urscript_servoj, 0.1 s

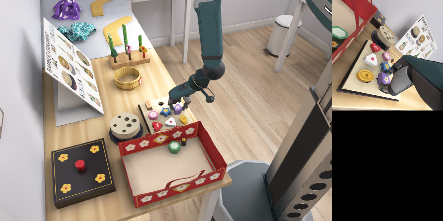R joints 11 96 96 -49 -14, 469 -70 48, 0 -15 -99, 100 1 0, 14, tips 16 27 124, 15 67 126, 7 45 64. Torso joints 979. Base. Camera 479 674 780, 4 -70 -71, -100 -6 0
servoj([0.1846, 1.6722, 1.6689, -0.8628, -0.2390])
rq_move(217)
set_thumb([0.016, 0.027, 0.124])
set_index([0.015, 0.067, 0.126])
set_middle([0.007, 0.045, 0.064])
set_torso([0.979])
set_base([0.000, 0.000, 0.0000])

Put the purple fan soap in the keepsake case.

servoj([0.1723, 1.6824, 1.6695, -0.8962, -0.3831])
rq_move(254)
set_thumb([0.016, 0.033, 0.123])
set_index([0.016, 0.059, 0.124])
set_base([0.000, 0.000, -0.0004])
